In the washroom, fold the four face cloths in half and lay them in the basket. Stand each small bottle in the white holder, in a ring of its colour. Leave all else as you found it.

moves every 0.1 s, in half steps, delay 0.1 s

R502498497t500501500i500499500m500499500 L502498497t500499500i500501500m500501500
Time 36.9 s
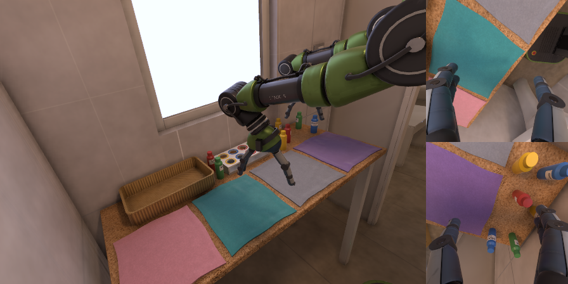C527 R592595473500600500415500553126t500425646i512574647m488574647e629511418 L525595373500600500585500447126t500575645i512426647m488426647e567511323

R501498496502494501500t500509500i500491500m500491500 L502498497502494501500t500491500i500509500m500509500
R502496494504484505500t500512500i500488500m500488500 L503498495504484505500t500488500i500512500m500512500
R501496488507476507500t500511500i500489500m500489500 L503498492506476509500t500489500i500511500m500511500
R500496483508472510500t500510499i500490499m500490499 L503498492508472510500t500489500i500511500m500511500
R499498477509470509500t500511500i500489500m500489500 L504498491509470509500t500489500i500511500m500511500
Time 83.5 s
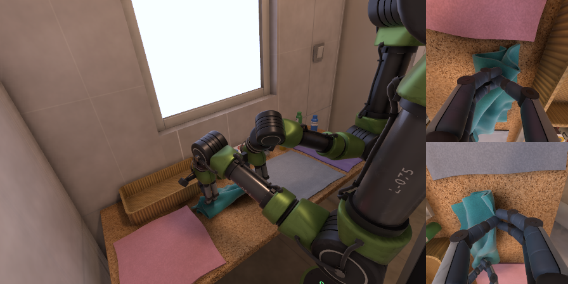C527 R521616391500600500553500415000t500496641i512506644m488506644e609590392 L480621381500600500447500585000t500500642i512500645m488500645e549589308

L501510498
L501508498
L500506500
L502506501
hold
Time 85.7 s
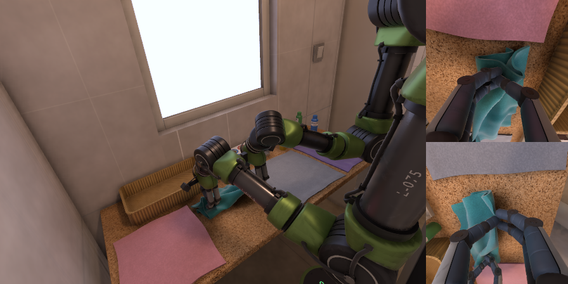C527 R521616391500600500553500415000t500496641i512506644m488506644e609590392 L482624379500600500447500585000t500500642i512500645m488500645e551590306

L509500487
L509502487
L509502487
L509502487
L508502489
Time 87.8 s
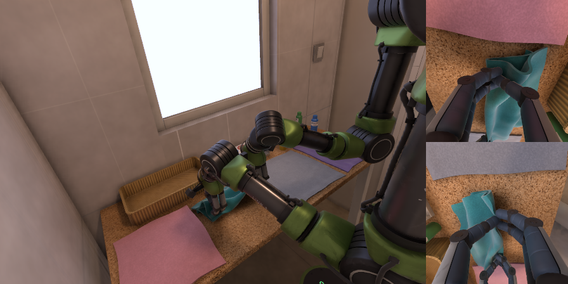C527 R521616391500600500553500415000t500496641i512506644m488506644e609590392 L486623372500600500447500585000t500500642i512500645m488500645e556590301

Lt500522504i500479502
Lt500520503i500483502m500483502
hold
hold
hold
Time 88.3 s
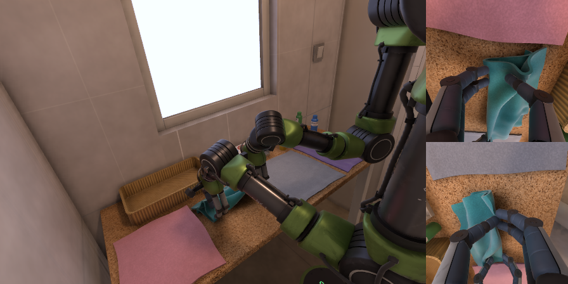C527 R521616391500600500553500415000t500496641i512506644m488506644e609590392 L486623372500600500447500585028t500523645i512478646m488478646e556590301

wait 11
L503500500
L503502500
L503504500
hold
hold
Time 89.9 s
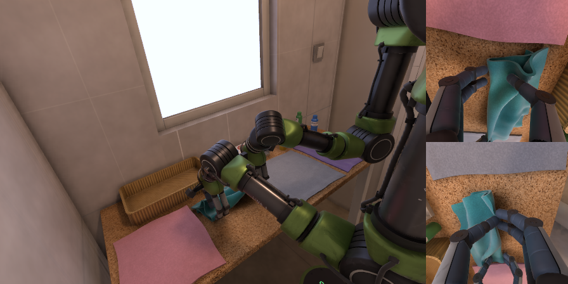C527 R521616391500600500553500415000t500496641i512506644m488506644e609590392 L486624372500600500447500585032t500526645i512476646m488476646e556590300

hold
L500500500
L500502500
L500504500
L503506500
L503506500
L503506500
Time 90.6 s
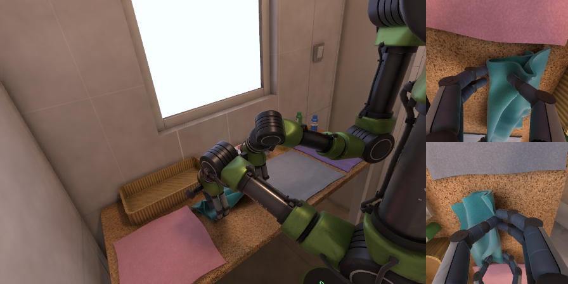C527 R521616391500600500553500415000t500496641i512506644m488506644e609590392 L486625372500600500447500585032t500525645i512476646m488476646e556590300

Lt500500501
L503504500
L503504500
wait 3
L502504497t500501500
L505504493
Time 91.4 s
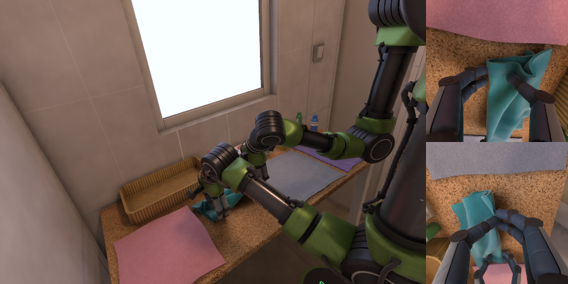C527 R521616391500600500553500415000t500496641i512506644m488506644e609590392 L486625372500600501447499585031t500525646i512476646m488476646e557590300

L507504490
L508502489
L509502487
L509504487
L509504487t500497499i500501500m500501500
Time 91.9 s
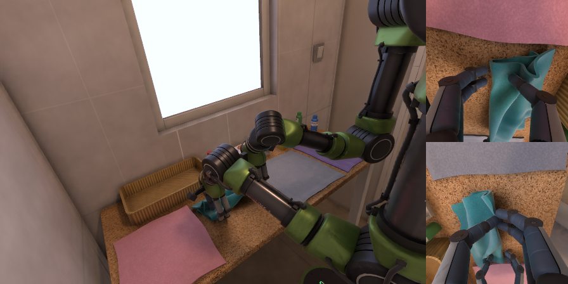C527 R521616391500600500553500415000t500496641i512506644m488506644e609590392 L486625371499600501447499585035t500529646i512476646m488476646e558590299

L508504489t500490498i500506499m500506499
L507504490t500497499i500501500m500501500
L507504490t500489497i500507498m500507498
L507502490t500501501i500502501m500502501
L509502491t500493498i500504499m500504499
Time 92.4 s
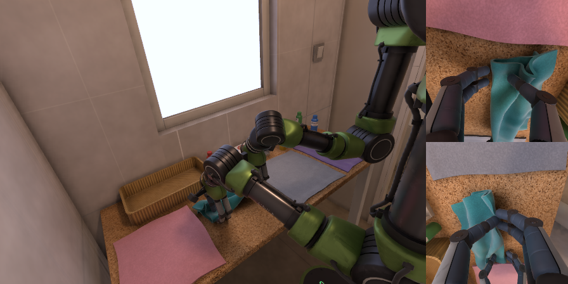C527 R521616391500600500553500415000t500496641i512506644m488506644e609590392 L487626369499600501447499585027t500525645i512481645m488481645e559590298

L507502493t500486496i500509498m500508498
L507504493t500474489i500517493m500517493
L506502492t500474489i500518493m500518493
L505502493t500481492i500515494m500515494
L505502493i500512496m500513496
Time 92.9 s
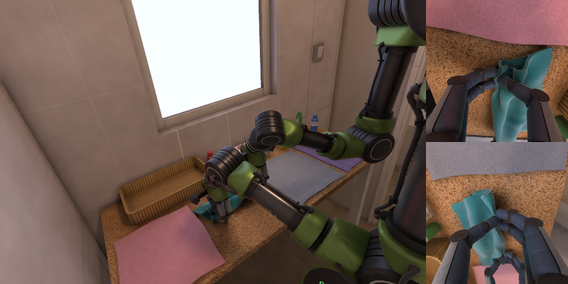C527 R521616391500600500553500415000t500496641i512506644m488506644e609590392 L488626368500600500447500585000t500509639i512492642m488491642e561590297

hold
L505502493t500485494i500513495m500514495
L505502493t500484493i500514494m500514494
L505504493m500514494
Lm500515493
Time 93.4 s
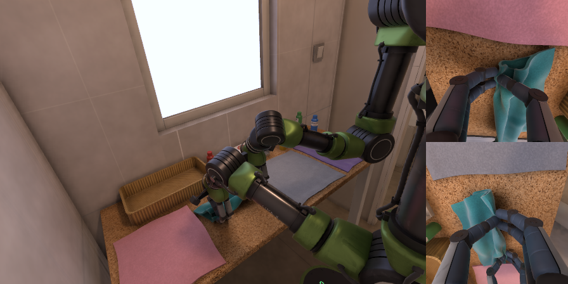C527 R521616391500600500553500415000t500496641i512506644m488506644e609590392 L489626367500600501447499585000t500509641i512493644m488492644e561590296

Lt500483491i500515493
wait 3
L504496498m500515493
R502498497 L502488497
R502496497 L501480498
R504494498 L500474500
R504492498 L499470502
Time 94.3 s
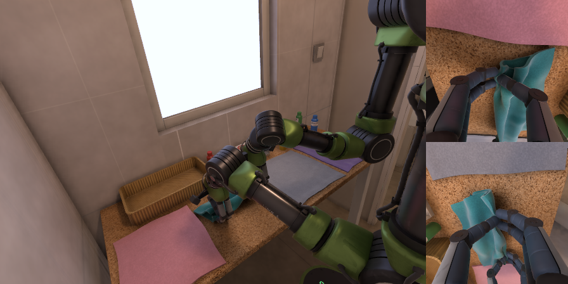C527 R521616390500600500553500415000t500496641i512506644m488506644e609590392 L489624366500600500447500585000t500509641i512494644m488493644e561590296

R503490500 L498470503498500499500
R501488498 L498468503
R501486498 L498466503
R501486498 L498464503
R503484500502500501500 L497464505502500501500
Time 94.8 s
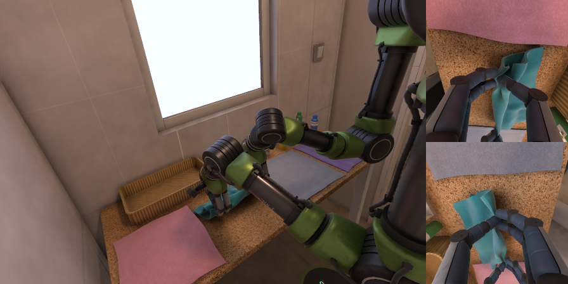C527 R521614390500600500553500415000t500496641i512506644m488506644e608590392 L488618367500600500447500585000t500509641i512493644m488493644e559590298

R500478500503500502500 L495462504
R500474500 L493462503503500502500
R497470500503500502500 L493462503
R497466500503500502500 L493462503503500502500
R494464501503500502500 L492462504503500502500
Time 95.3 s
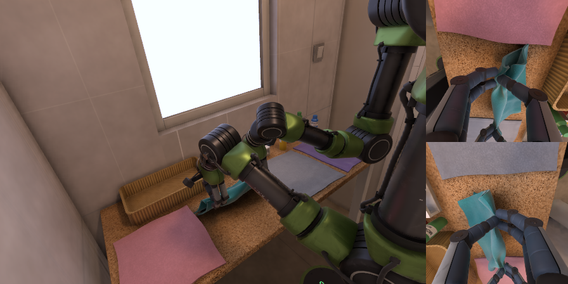C527 R521609390499600502553502415000t500496641i512506644m488506644e607590391 L487610368499600501447499585000t500509641i512494644m488493644e556590301

R494464501503500502500 L491462503503500502500
R493466503503500502500 L489464502503500502500
R494466501503500502500 L489466502503500502500
R492470501 L488468504
R490470500503500502500 L486468502503500502500
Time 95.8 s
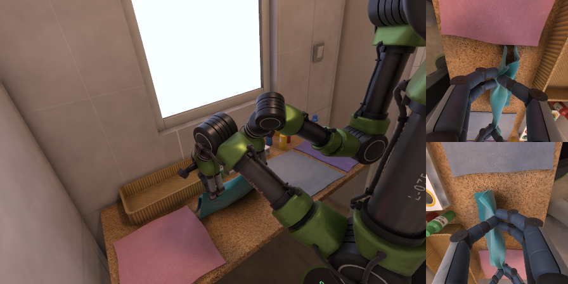C527 R519602391497600504553505415000t500496641i512506644m488506644e603589390 L484602369498600504447496585000t500509641i512494644m488493644e553590304

R488472504 L484470501
R486472502503500502500 L484472501503500502500
R486474502 L486476500
R484476501 L486478500
R486480500502500501500 L484478501502500501500
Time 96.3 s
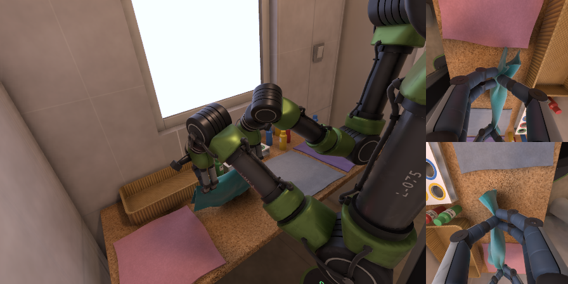C527 R516596391496600506553507415000t500496641i512506644m488506644e598588389 L481596369497600506447493585000t500509641i512494644m488493644e549590307

R487482501 L487482501502500501500
R492488501503500500500 L493488500
L497492500
L500496500
R503498500
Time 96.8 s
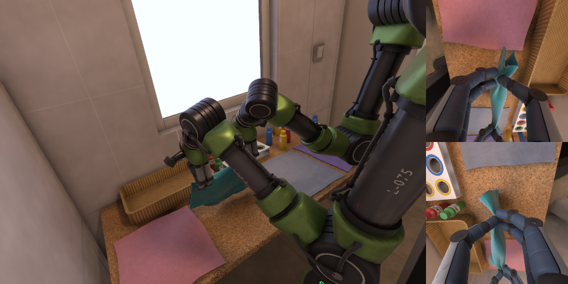C527 R513593392496600507553508415000t500496641i512506644m488506644e594588388 L478593369496600507447492585000t500509641i512494644m488493644e546589309

hold
hold
hold
hold
hold
